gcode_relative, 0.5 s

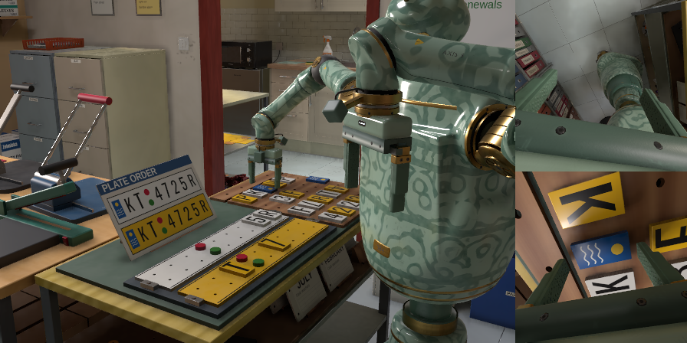R 108 -737 51, 2 1 -100, -55 84 -1, 90. L 364 266 357, 0 0 -100, 0 -100 0, 110. Base. Camera 839 952 629, -37 -89 -28, -92 39 -1

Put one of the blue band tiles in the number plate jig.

T1 G91 G1 X-1.6 Y2.3 Z-9.8 A0.0 B0.0 C0.8 S90.3
